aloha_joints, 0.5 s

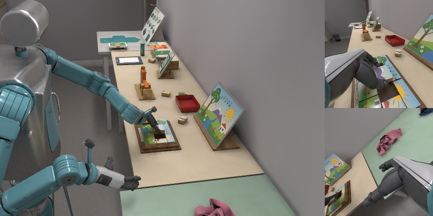R joints -21 24 28 142 55 -63 80, 385 -275 156, 44 82 -37, 71 -56 -41, 96, tips 15 -12 123, 21 106 124, 4 106 125. L joints 65 12 -82 81 11 -109 165, 585 133 59, 64 0 -77, 0 -100 -1, 30, tips 14 -16 124, 15 -75 125, 6 -45 62. Torso joints 297. Base. Camera 319 -1123 842, 20 86 -47, 98 -21 3
[1.134, 0.207, -1.436, 1.412, 0.189, -1.898, 2.886, 0.31, 0.014, -0.016, 0.124, 0.015, -0.075, 0.125, 0.006, -0.045, 0.062, -0.372, 0.427, 0.486, 2.474, 0.963, -1.096, 1.389, 1.00, 0.015, -0.012, 0.123, 0.021, 0.106, 0.124, 0.004, 0.106, 0.125, 0.297, 0.000, 0.000, 0.000]

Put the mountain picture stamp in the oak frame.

[1.116, 0.200, -1.440, 1.385, 0.176, -1.877, 2.896, 0.15, 0.015, -0.032, 0.121, 0.016, -0.060, 0.122, 0.006, -0.045, 0.063, -0.372, 0.427, 0.486, 2.474, 0.963, -1.096, 1.389, 1.00, 0.015, -0.012, 0.123, 0.021, 0.106, 0.124, 0.004, 0.106, 0.125, 0.297, 0.000, 0.000, 0.000]
